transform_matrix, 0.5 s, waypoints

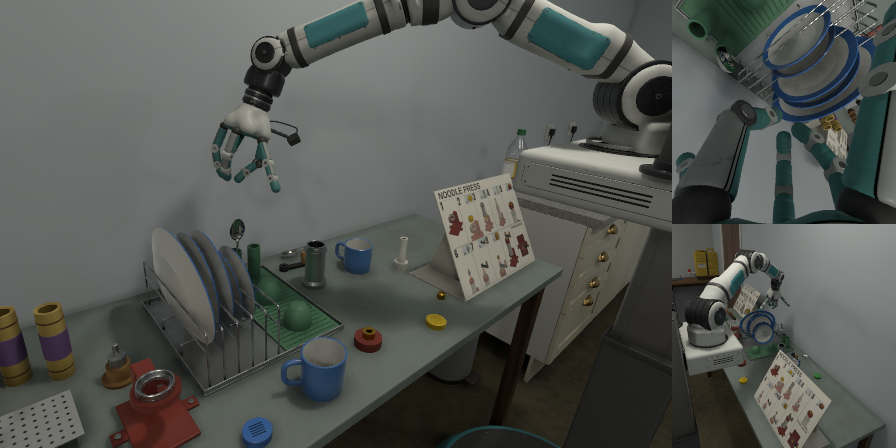R 604 566 328, 5 37 -93, 0 93 37, 17, tips 0 -17 146, 113 -37 129, 10 13 146, -10 14 147, -111 -36 131. Base. Camera -154 949 552, 69 -63 -37, -66 -75 6
matrix: -0.999 0.004 0.053 0.604 0.023 0.931 0.365 0.566 -0.048 0.366 -0.929 0.328; gripper: 0.017; thumb: 0.000 -0.017 0.146; index: 0.113 -0.037 0.129; middle: 0.010 0.013 0.146; ring: -0.010 0.014 0.147; little: -0.111 -0.036 0.131
base: 0.000 0.000 0.000

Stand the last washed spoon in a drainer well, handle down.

matrix: -0.867 0.475 0.155 0.648 0.499 0.830 0.249 0.462 -0.010 0.293 -0.956 0.262; index: 0.113 -0.036 0.129; middle: 0.010 0.014 0.147; ring: -0.010 0.013 0.146; little: -0.113 -0.037 0.129
